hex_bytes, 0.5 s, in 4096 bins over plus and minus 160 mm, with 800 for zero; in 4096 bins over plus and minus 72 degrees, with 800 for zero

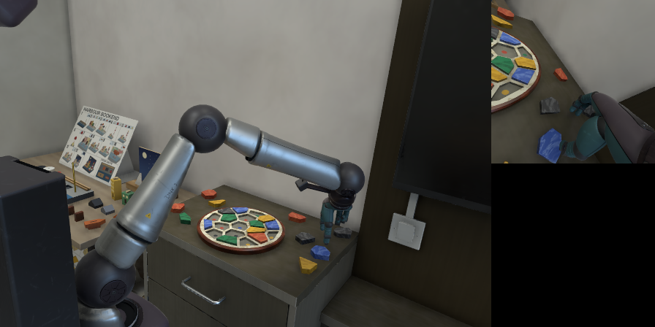R 256 497 900, -1 100 1, 17 -1 99, 57, tips 15 10 124, 24 83 125, 6 83 125, -10 41 66, -21 39 60. Base. Camera 548, 2 32 95, 100 -6 0

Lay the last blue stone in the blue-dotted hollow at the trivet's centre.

85273786A8008008006877FF80C800800800800800800800800800800800800800800800800
